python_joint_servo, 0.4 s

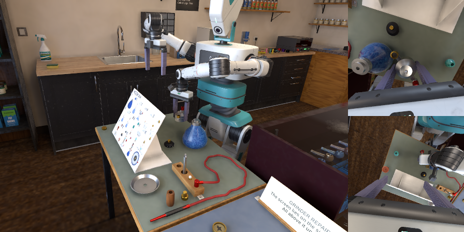R joints 129 45 -101 106 -59 99 -120, 392 -200 383, 0 0 -100, 0 100 0, 128. L joints 97 -4 -107 103 -87 72 -65, 298 -79 116, 0 0 -100, 16 -99 0, 66. Torso joints 377. Base. Camera 1171 797 687, -62 -66 -42, -74 67 3
right.servo_j([2.258, 0.790, -1.764, 1.846, -1.027, 1.732, -2.087])
right.gripper.move(0.128)
left.servo_j([1.686, -0.069, -1.867, 1.802, -1.525, 1.249, -1.135])
left.gripper.move(0.066)
torso.move(0.377)
base.move(0.000, 0.000, 0.000)

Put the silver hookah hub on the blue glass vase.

right.servo_j([2.258, 0.789, -1.765, 1.847, -1.028, 1.731, -2.086])
left.servo_j([1.789, 0.048, -1.803, 1.925, -1.439, 1.292, -0.437])
left.gripper.move(0.061)
